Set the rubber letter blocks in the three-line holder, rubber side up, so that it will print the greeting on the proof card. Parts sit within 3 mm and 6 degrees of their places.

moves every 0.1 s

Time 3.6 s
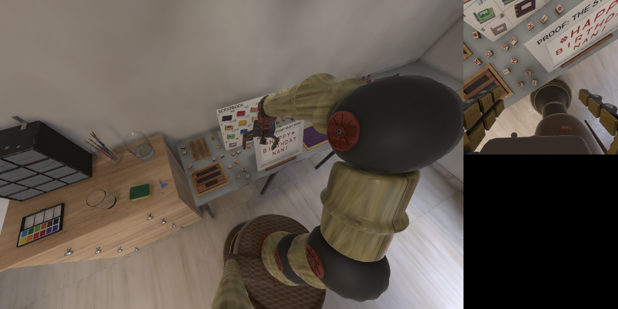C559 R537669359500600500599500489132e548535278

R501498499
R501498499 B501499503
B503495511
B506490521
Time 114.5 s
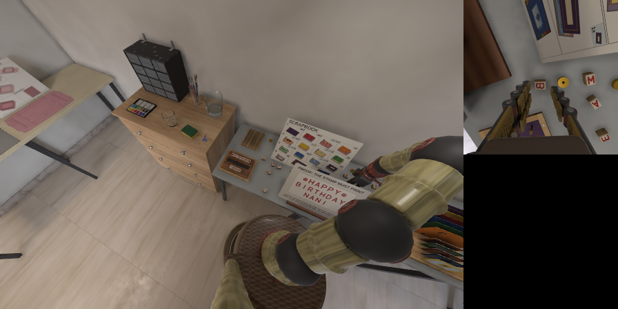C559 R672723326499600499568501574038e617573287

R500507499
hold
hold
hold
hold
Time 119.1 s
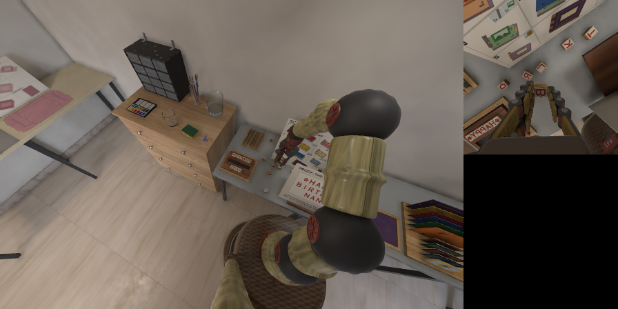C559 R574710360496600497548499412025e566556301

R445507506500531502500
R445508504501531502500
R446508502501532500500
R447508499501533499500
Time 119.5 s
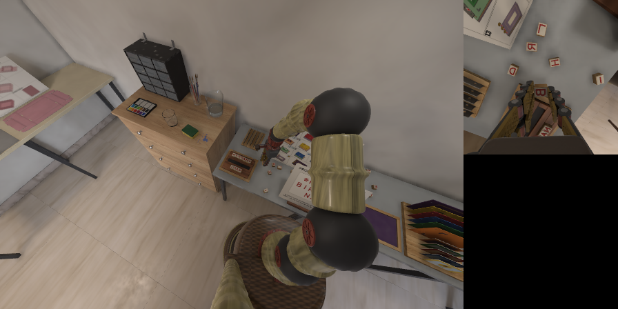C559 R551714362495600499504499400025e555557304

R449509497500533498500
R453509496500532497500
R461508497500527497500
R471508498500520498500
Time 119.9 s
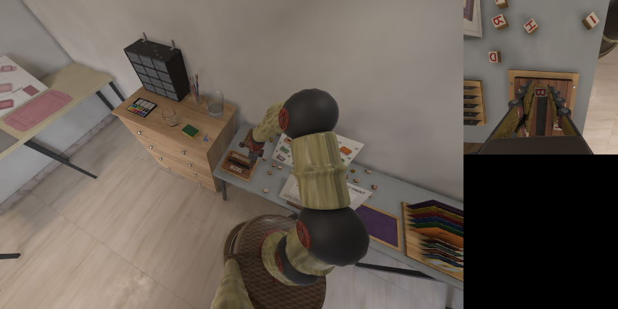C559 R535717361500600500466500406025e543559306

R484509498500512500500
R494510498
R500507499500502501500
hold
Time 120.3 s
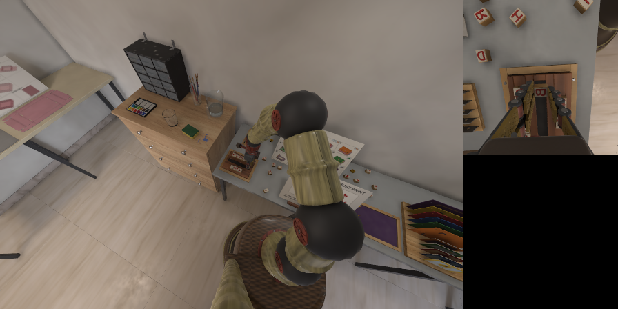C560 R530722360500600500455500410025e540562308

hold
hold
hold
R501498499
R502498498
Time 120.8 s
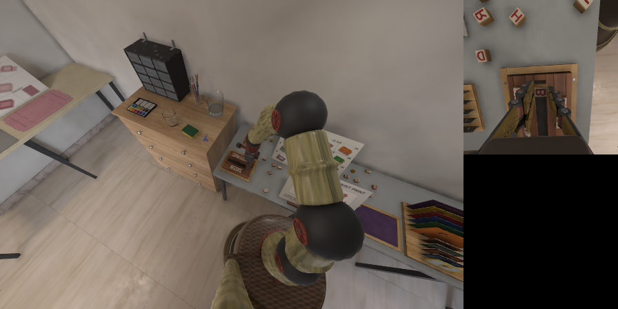C559 R530722361500600500455500410025e540562308

hold
hold
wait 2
R501499500500499500500
R502501500500498500500
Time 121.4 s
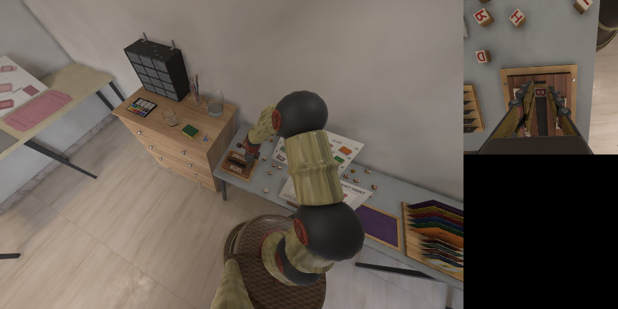C559 R530722360500600500456500410025e540562308

R502503500
R501504499
R500504499501500500500
R500504499
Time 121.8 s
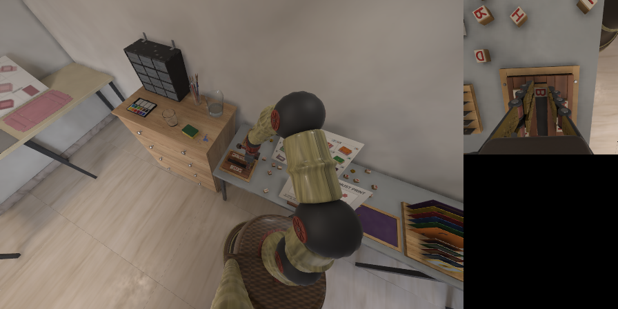C560 R530724361500600500457500410025e540564309

R501504499
R501504499
R501504499
R501504499
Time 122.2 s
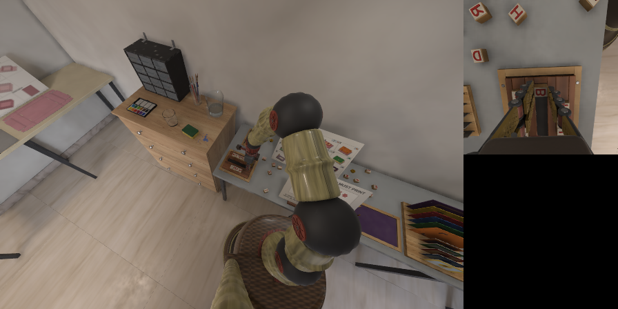C559 R530726361500600500457500410025e540565311

R502504498
R502503498
R502502498
hold
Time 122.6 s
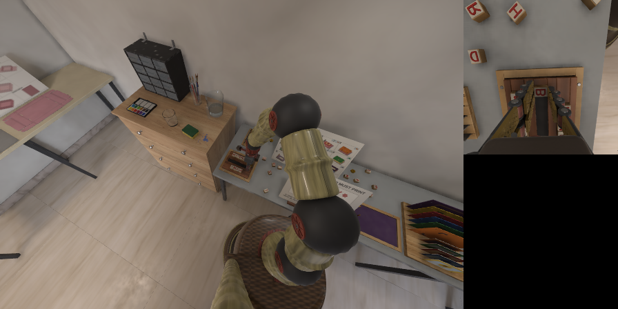C560 R531728361500600500457500410025e540566312

hold
R501500498500500500510
R501500498500500500506
hold
hold
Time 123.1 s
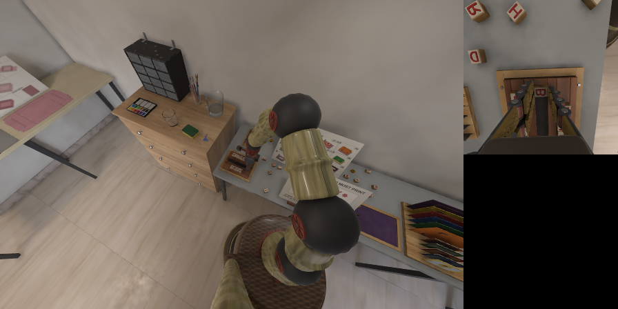C559 R531728360500600501457501410027e540567312

R501499499
hold
R501496499
R501490499
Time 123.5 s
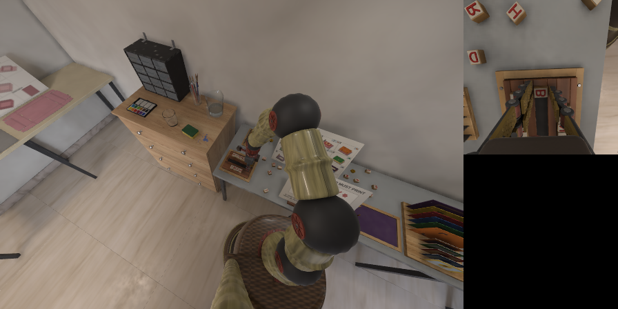C560 R531728360500600500457500410031e540566311

R501484499500499500507
R503481496500493500500
R506482491500486500500
R510484484499474500500
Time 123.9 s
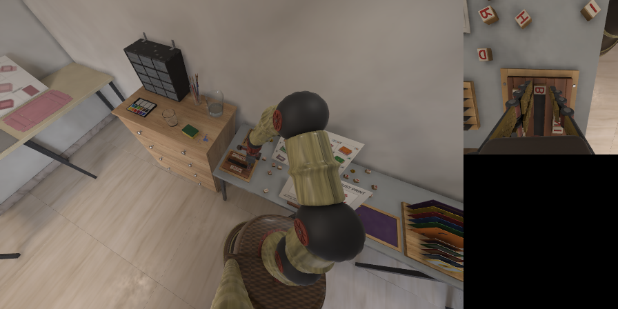C560 R532722359500600501466501406031e541562307

R514487478499463500500
R517491475500457500500
R518494473500454500500
R518496472499452500500
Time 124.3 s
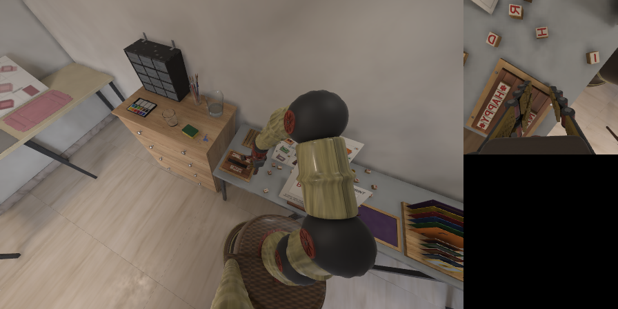C559 R538718349500600501525501403036e545556301

R518497473499452500500
R518497473499453500500
R518497472499452500500
R518498472500452500500
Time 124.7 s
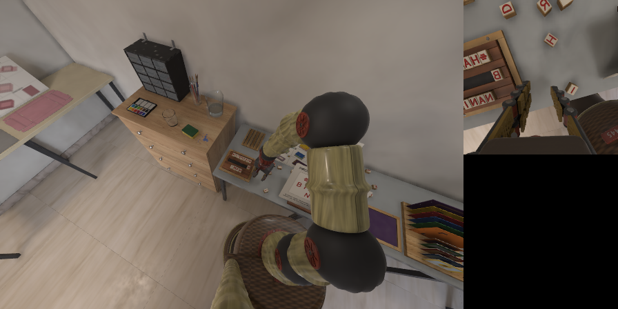C559 R546717338500600500581500442038e549553295

R518499472500452500500
R518500473500453500500
R518502474499455500500
R515507477499462499500
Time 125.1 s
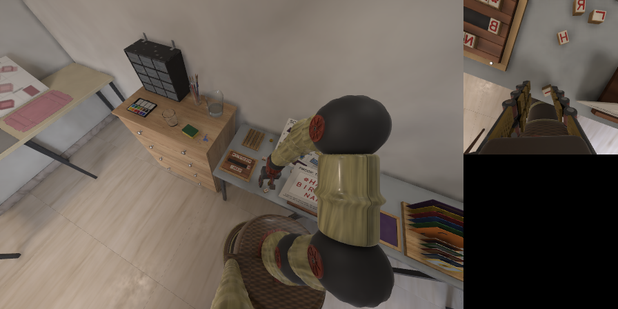C559 R553718327499600500600501506038e553551291

R511511483500471499500
R506513490500482500500
R503513495500492500500
R502507498
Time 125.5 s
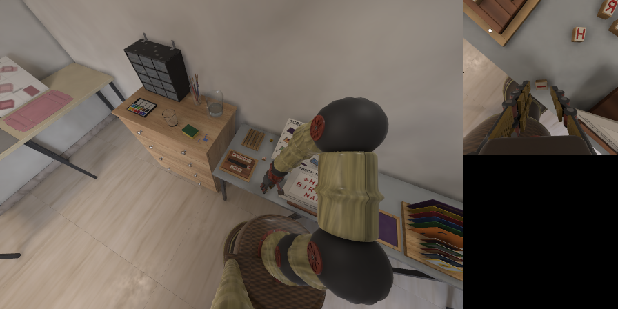C559 R556724323500600500594500535038e555555294

hold
R501498499
hold
R501500499
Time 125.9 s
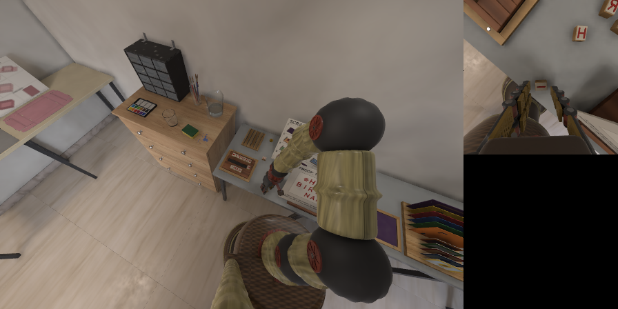C559 R556725323500600500594500535038e555555295

R501504500
R501508500
R501511499
R501511499
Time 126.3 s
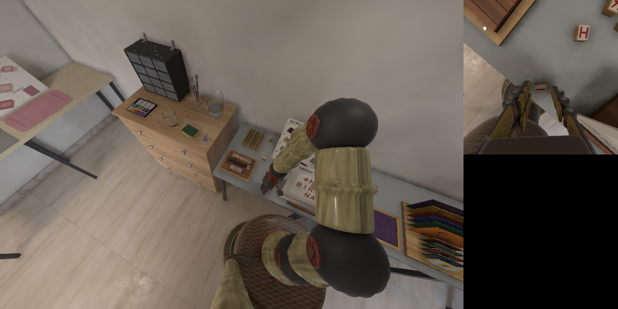C559 R556728323500600500594500535038e555558297

R501509498
R501505499501500500482
R501502499
hold
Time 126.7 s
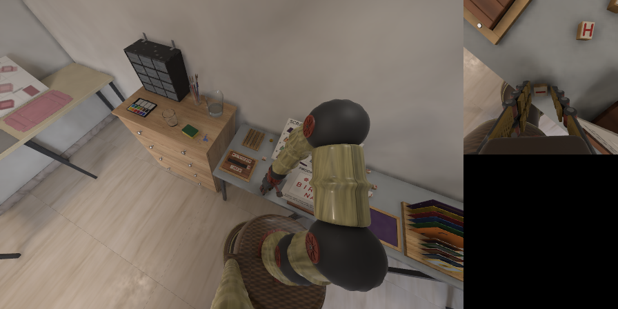C559 R556731323500600500594500535038e555560300

hold
hold
hold
hold
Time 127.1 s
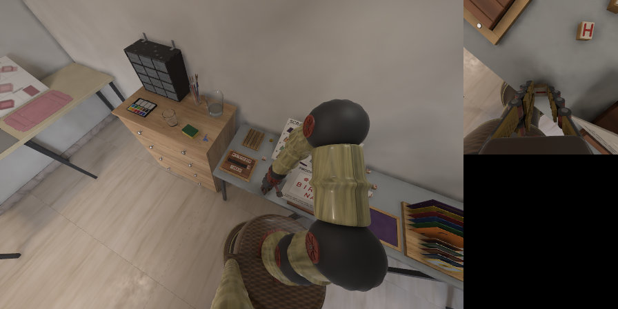C559 R556731323500600500594500535025e556560300

hold
R500497499
R500491499
R500483501500499500500
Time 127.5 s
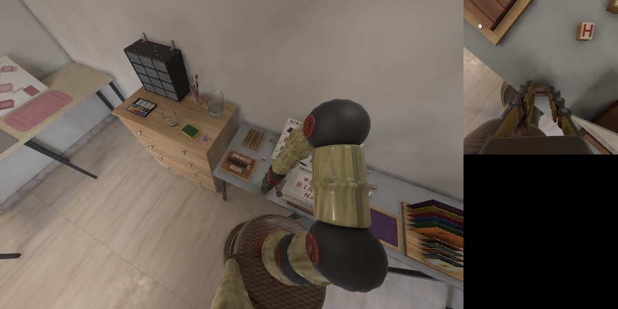C559 R556731323500600500594500535025e555559299

R495478507500495500500
R488477517500490500500
R478480530499484500500
R470483542499478501500
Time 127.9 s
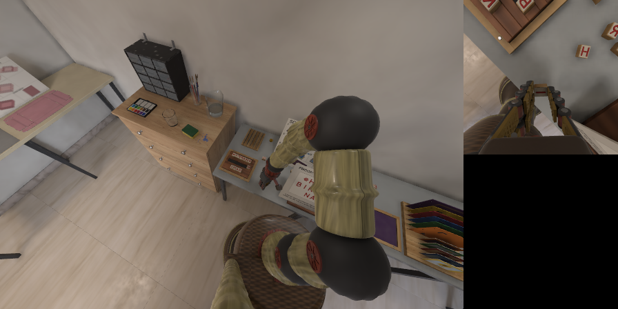C559 R551721330501600500588499548025e551554296

R465486547500475501500
R464488548500474501500
R465490547500474501500
R467493545501476501500
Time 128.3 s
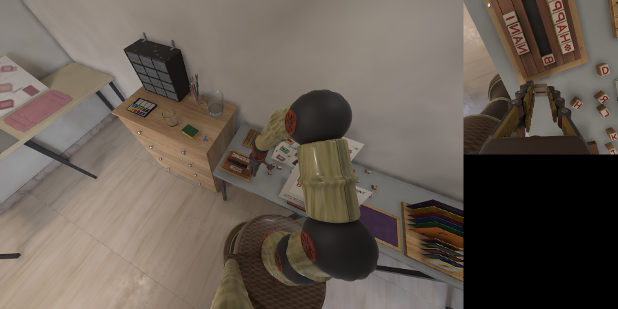C559 R536717350501600499564500577025e544556301

R472500538501480501500
R479507528501484501500
R489512515501491501500
R497513505501496501500
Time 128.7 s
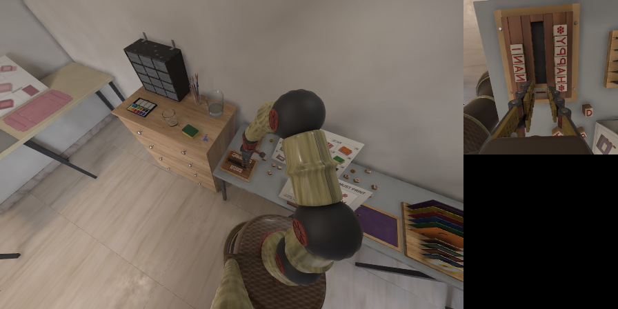C560 R526719362501600499545500589025e539561308

R501508499
R501502499
hold
hold
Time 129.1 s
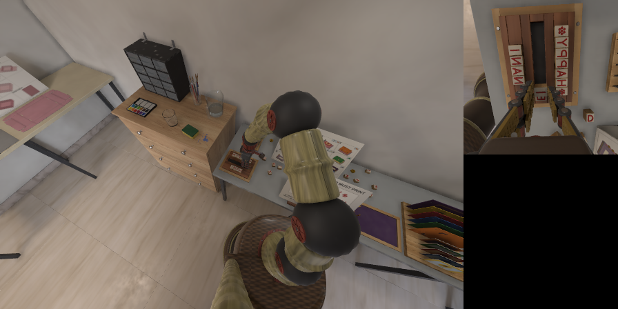C559 R526722363500600500544500590025e538563309

R501499499
R501499498
R501501498
R501503498
R501504498
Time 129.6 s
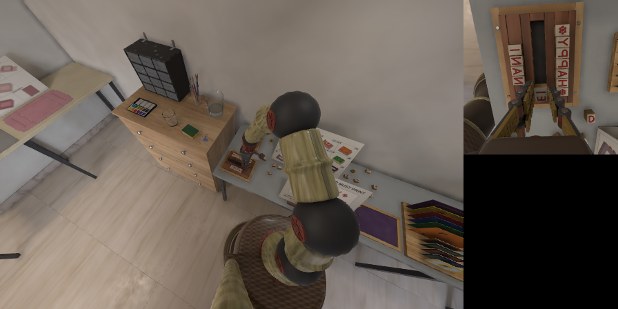C559 R526723363500600500544500590025e538564310

R501504499
R501504499
R501504499
R501504499
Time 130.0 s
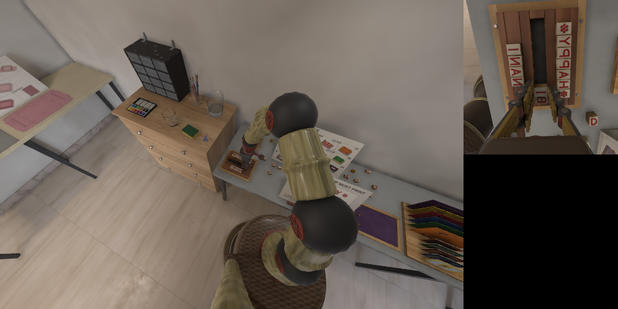C560 R526725362500600500544500590025e538565311

R501504499
R501504498
R501504498
R502503498
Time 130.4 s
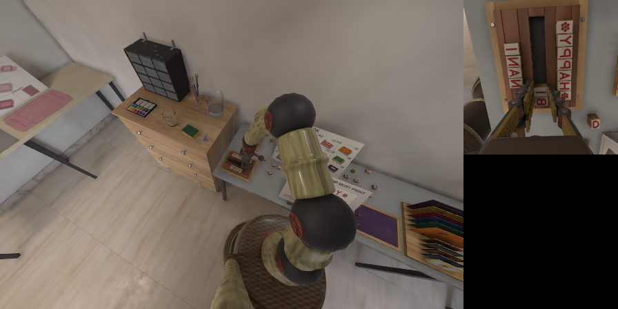C560 R526727362500600500544500590025e538567312

hold
R501500498
R501500498500499500500
hold
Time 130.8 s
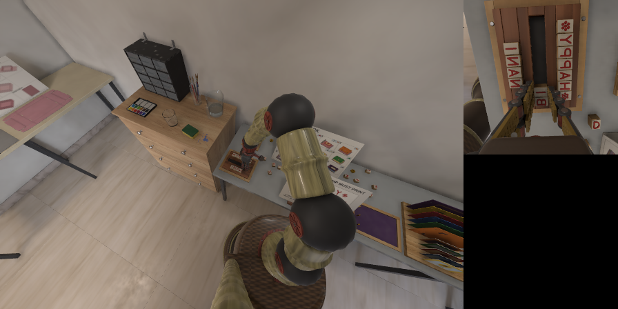C559 R526728363500600500544500590025e538567313

hold
R501498499500500500500
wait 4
R501498499500500500510
R501498499500500500506
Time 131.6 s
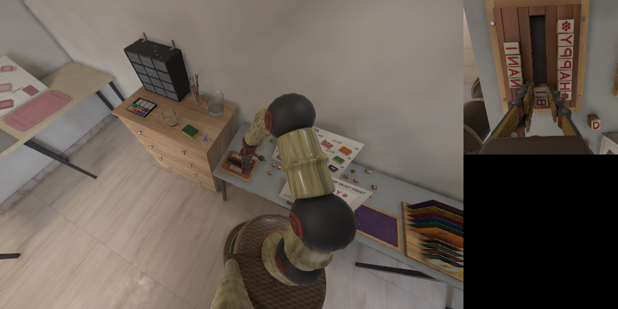C560 R527728362500600500543500590025e538567312

hold
hold
hold
R500499499
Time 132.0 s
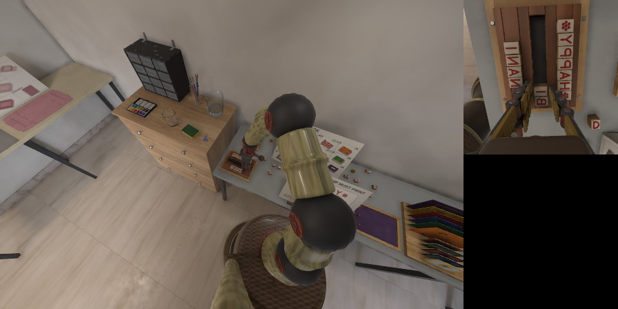C560 R527728362500600500543500590031e538567312

R500495499
R501488499
R505482499500499500507
R513479500500497500500
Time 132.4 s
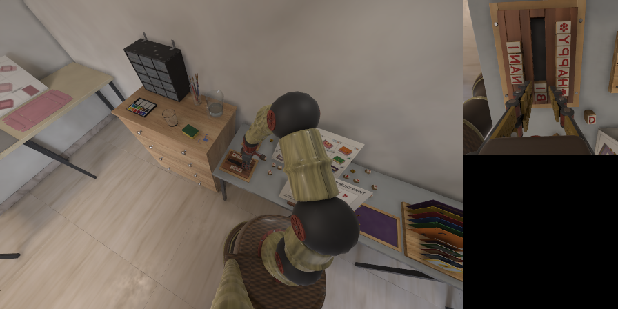C560 R528723362500600500542500591031e539564310

R526481502500494501500
R542485504500490501500
R554490506499487500500
R560494507500486499500
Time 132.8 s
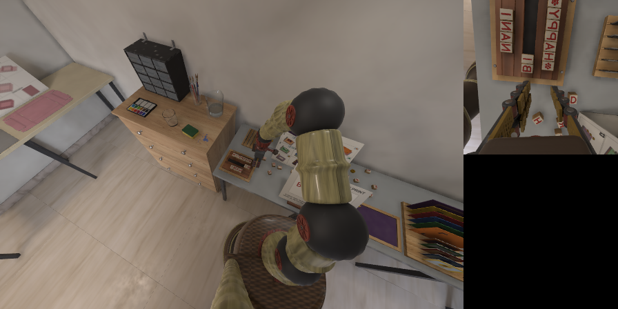C559 R546718365499600500528501596038e548561309

R561497508500485499500
R561499506500485499500
R555503505500487499500
R544509504500489499500
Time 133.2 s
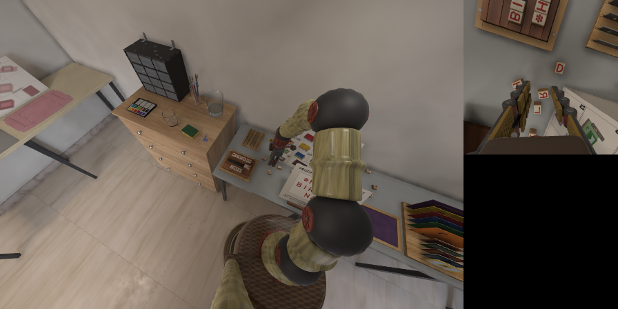C559 R569719368499600499508501600038e561562310

R529514503500493499500
R514516501500496499500
R504512500
hold
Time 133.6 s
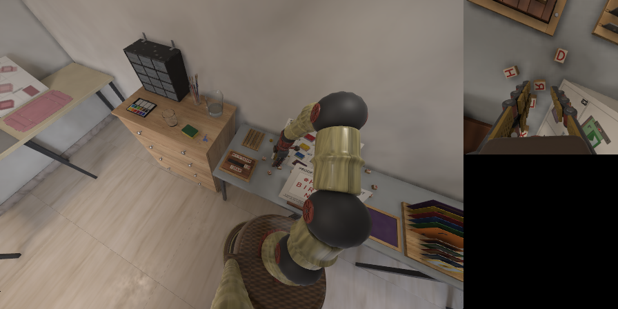C560 R575725368499600499503501600038e566567313

R500499499
hold
hold
R499501498501500500500
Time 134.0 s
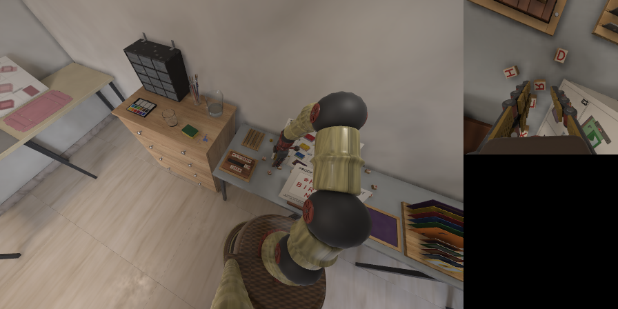C560 R575725369500600499503501600038e566567314

R498504497
R498507497
R500508498
R501509499
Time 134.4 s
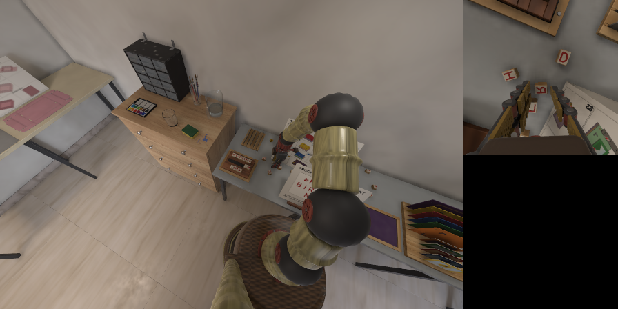C560 R574729368500600500503500600038e566569315

R501508499
R500505499
R500501499501500500482
hold
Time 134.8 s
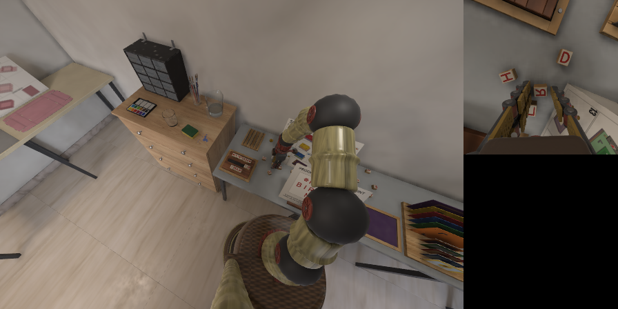C560 R574731368500600500503500600038e566571316

R501499499
hold
hold
hold
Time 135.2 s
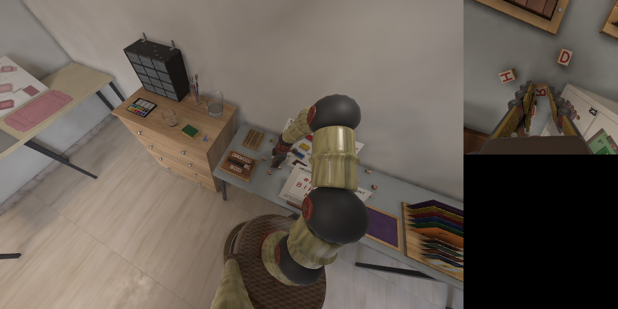C560 R574731368500600501503500600026e566571316

hold
hold
R500497499
R500491499
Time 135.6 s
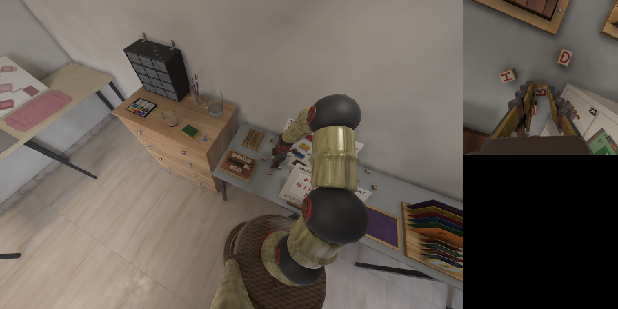C560 R574731368500600500503500600025e566571316

R498483499
R490477498500503500500
R478476497500506500500
R461479497500509500500
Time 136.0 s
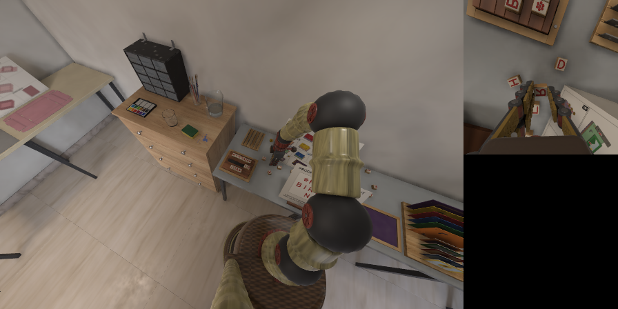C560 R567722368500600501509499600025e562565312

R446483497499512500500
R438486497499514500500
R436488497500515501500
R437490496500515502500
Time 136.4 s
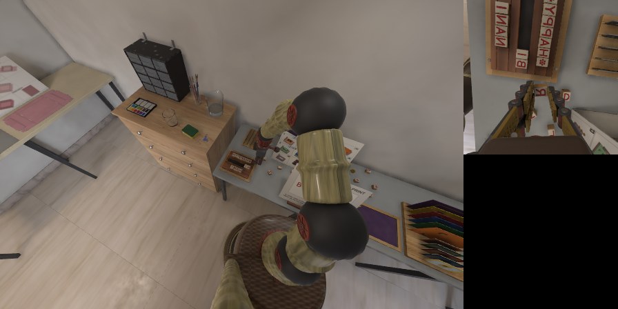C560 R542717366501600501529499596025e549560308

R440493495500514502500
R450500496500512501500
R462508497500509501500
R479513498500505502500
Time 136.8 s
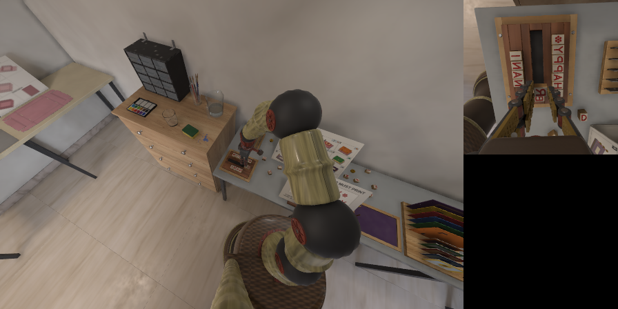C559 R523718365501600500543499590025e537561308

R492514499
R500509499
hold
hold
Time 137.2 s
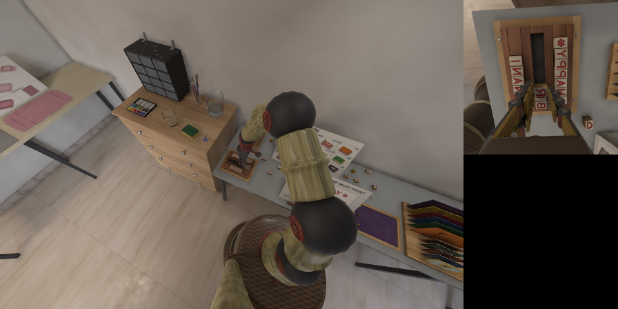C560 R522722365500600500544500590025e536564310

hold
hold
R501499498
R501500497499499500500
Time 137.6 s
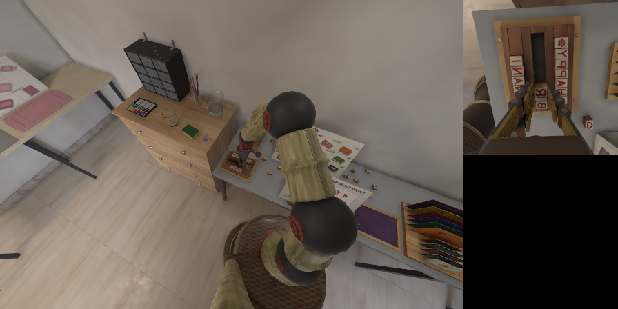C560 R522722365500600500544500590025e536564310

R501502497
R501504498
R501504499
R501504499501500500500
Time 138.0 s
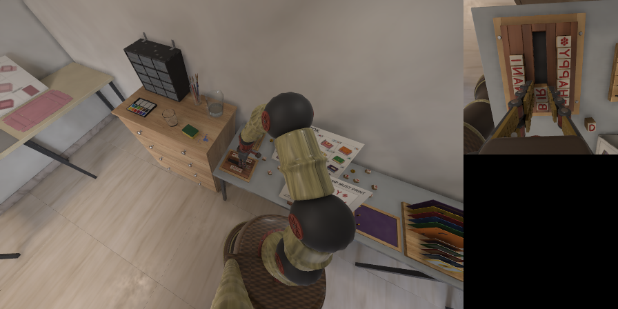C560 R522724364500600500543501590025e536565311

R501504499
R501504499
R501504499
R501504499
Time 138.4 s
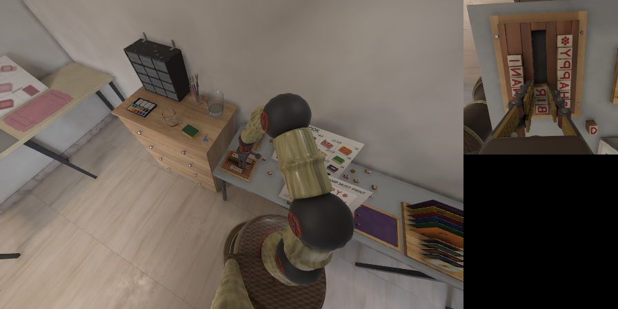C560 R522726364500600500543500590025e535567312

R502504498
R502504498
R501502498
R501500498
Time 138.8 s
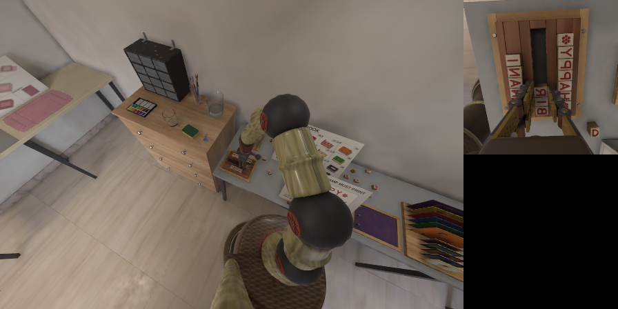C560 R522728364500600500543500590025e535568313

hold
hold
R501500498499500500510
R501500498499500500506
hold
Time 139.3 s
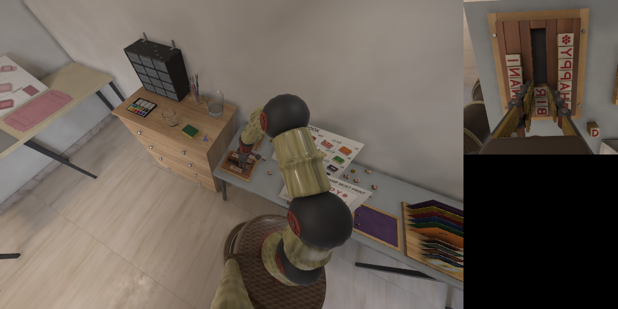C559 R522728365500600500543500590025e535568313

hold
hold
hold
R501496499
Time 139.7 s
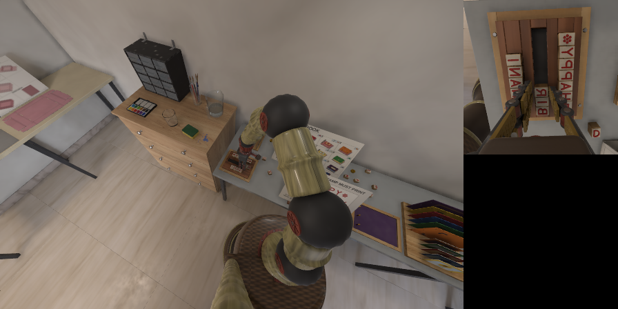C560 R522729364500600500543500590031e535569313

R501489499
R501481499501502500507
R505476500501508500500
R510475499500516500500
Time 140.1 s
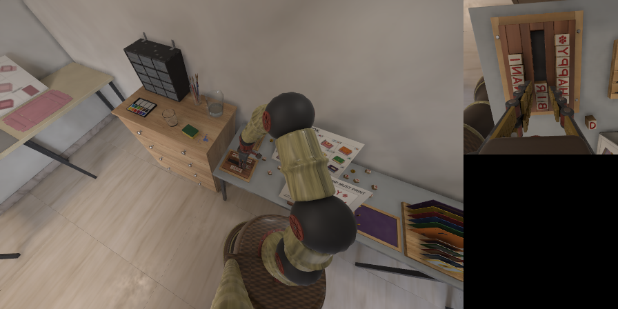C560 R523723364500600501547500588032e537564310

R519477499500527500500
R526481499500537500500
R531487498499542500500
R533491498499544499500
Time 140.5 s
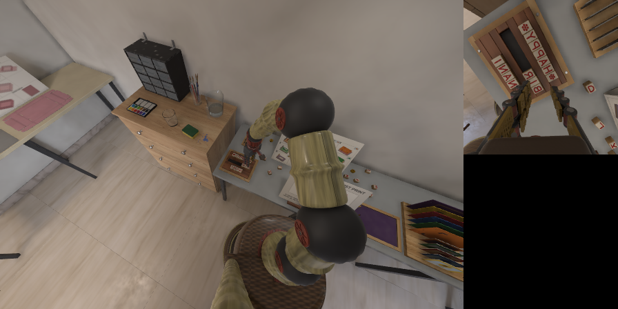C559 R533715364500600500583500555038e543559306

R533494499500545499500
R533496499500545499500
R534498498500545499500
R534499498500545499500
